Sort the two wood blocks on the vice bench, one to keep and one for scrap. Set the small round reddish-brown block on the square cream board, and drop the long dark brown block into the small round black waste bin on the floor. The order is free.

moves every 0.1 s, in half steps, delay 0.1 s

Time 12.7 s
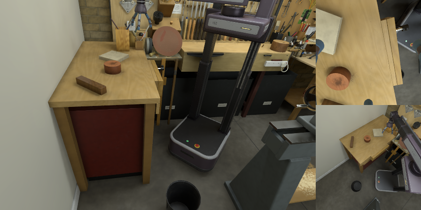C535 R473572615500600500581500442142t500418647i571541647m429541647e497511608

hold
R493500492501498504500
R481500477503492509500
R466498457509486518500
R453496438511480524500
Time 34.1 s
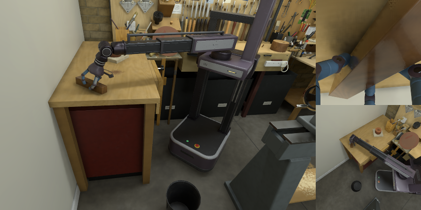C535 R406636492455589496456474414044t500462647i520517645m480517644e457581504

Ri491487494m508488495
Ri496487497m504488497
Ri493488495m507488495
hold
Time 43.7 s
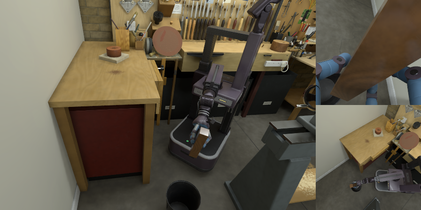C535 R562675418471554421405490528037t500461647i513516642m486515642e589643490

R501560502e500554500
R500562500i498483496m503488497e500554500
R500558500e500554500
R500554500e501554502
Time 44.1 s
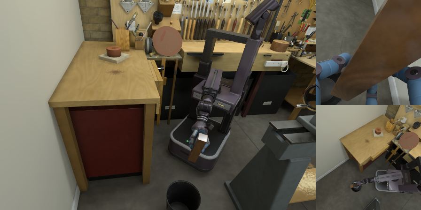C535 R562685418471554421405490528037t500461647i513515643m486515642e589653489

R501546502e502554506
R500538500e501544504
R500528500e501530502
R500516500e500518500
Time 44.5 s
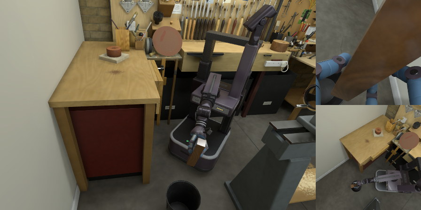C535 R562693418471552420405490528037t500461647i514515643m486515643e590662490

R501508502e500508500
hold
hold
hold
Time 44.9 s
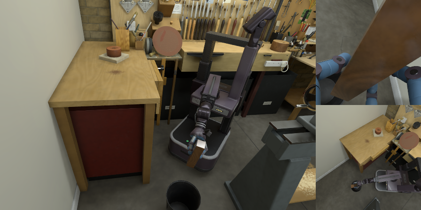C535 R562695418471552420405490528037t500461647i514515643m486515643e590663490

R500500500
R500506500e500506500
R500514500e500514500
R500524500t500524492i497484495m502487497e500524500
R500532500e500534500
R500542500e500542500
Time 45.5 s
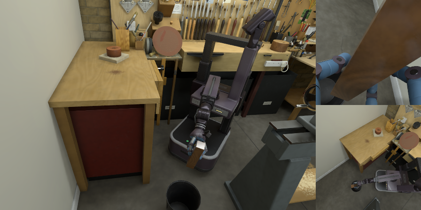C535 R562698418471553420405490528037t500461647i513515643m486515643e590666490

R500550500e500548500
R500558500e499554498
R500566500e499554496
R500568500e499554496
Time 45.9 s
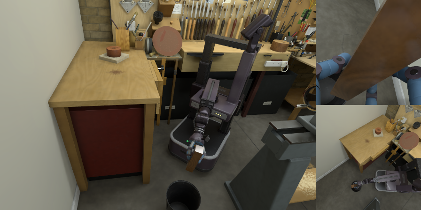C535 R562709418471553421405490528037t500461647i513515642m486515643e590675490

R500566500e499554496
R499560503e500554500
R499560503e500554500
R501560502e500554500
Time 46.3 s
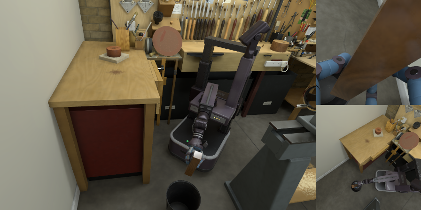C535 R562720418471554421405490528037t500461647i513515642m486515643e589685490

R500560500e499554498
R500560500e500554500
R500560500e500554500
R500560500e500554500
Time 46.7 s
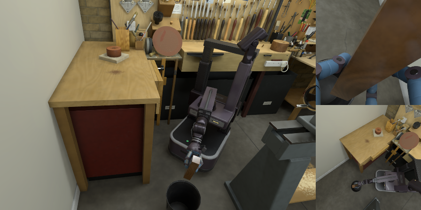C535 R562728418471554421405490528037t500461647i513515642m486515643e589695490

R500560500e500554500
R500562500e499554498
R500562500e499554498
R500562500e500554500
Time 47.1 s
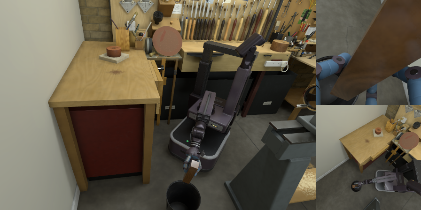C535 R562738418471554421405490528037t500461647i513515642m486515643e589705489

R501560502i498484496m502488497e500554500
R501560502e500554500
R501560502e500554500
R500558500e500554500
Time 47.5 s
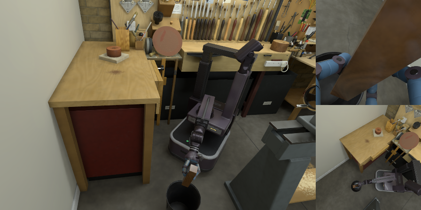C535 R562748418471554421405490528037t500461647i513515643m486515643e589715490

R500560500e499554498
R500560500e499554498
R500562500e499554498
R500562500e499554498
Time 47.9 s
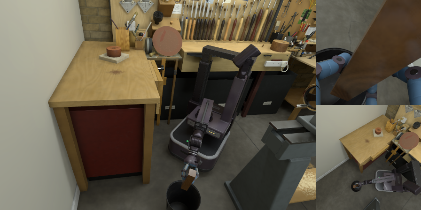C535 R562758418471554421405490528037t500461647i513515643m486515643e589725490

R500562500e499554498
R500560500e500554500
R500560500e500554500
R500556500e501554502
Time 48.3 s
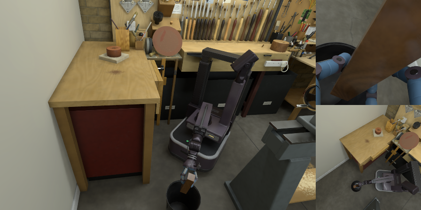C535 R562768418471554421405490528037t500461647i513515643m486515643e589735489

R501550502e501554504
R501542502e502550506
R501532502e501536504
R500520500e500520500
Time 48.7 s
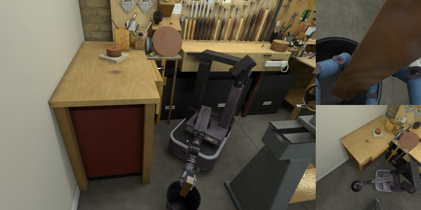C535 R562776418471552420405490528037t500461647i513515643m486515643e590744490

hold
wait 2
R500500500t500518495i497490497m503494498
Rt500506498i499496499m500497499
Rt500499500i501500500m499500500
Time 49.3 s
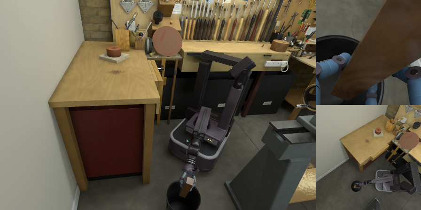C535 R562777418471553420405490528037t500461647i513515643m486515643e590745490

Rt500499500i502500500m499500500
Rt500499500i503501500m498501500
Rt500499500i503501500m498501500
Rt500496499i508503501m492503501
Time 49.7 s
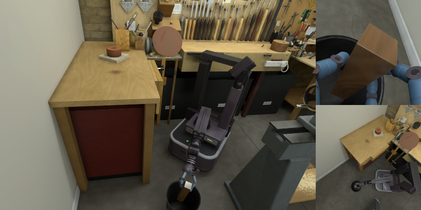C535 R562777418471552420405490528042t500458647i516517643m484516643e590745490

Rt500491500i519507503m481507503
Rt500487499i524508503m476509503
Rt500484500i525509503m476509503
Rt500488500i519507501m482507501
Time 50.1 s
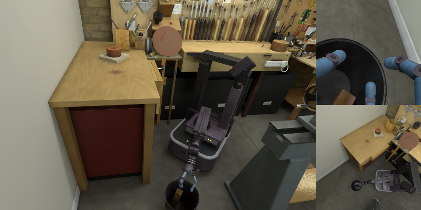C535 R562777418471553420405490528076t500447647i535523646m464523646e590745490

Rt500494500
Rt500501500
Rt500503500m497501500
hold
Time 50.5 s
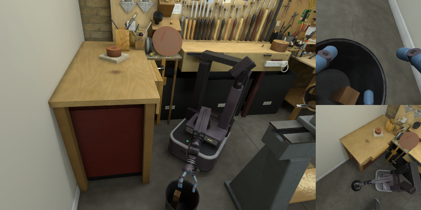C535 R562777418471553420405490528100t500439647i549529646m451529647e590745490

hold
hold
hold
R500498500
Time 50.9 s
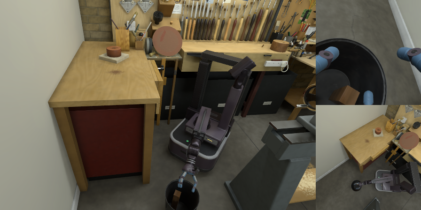C535 R562777418471553420405490528100t500441647i550529646m450529647e590745490

R500488500e500488500
R500472500e500472500
R500452500e501456502
R500438500e501448504
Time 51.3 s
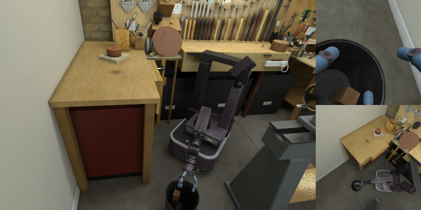C535 R562775418471552420405490528100t500441647i550529646m450529647e590741490

R500432500e501444504
R500432500e501444504
R500438500e501446502
R500440500e500446500
